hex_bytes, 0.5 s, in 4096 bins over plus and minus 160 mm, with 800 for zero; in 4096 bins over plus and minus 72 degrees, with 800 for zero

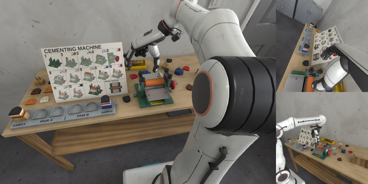R 21 379 540, -2 100 1, -98 -2 18, 109, tips 22 3 177, 34 134 178, 9 133 178, -14 57 94, -30 56 85. Base. Head -10 46. Camera 588, 0 72 70, 100 0 0

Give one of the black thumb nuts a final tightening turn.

8517DF8087DF8027178138008DE8018007098027FF706800800800800800800800800800800800800
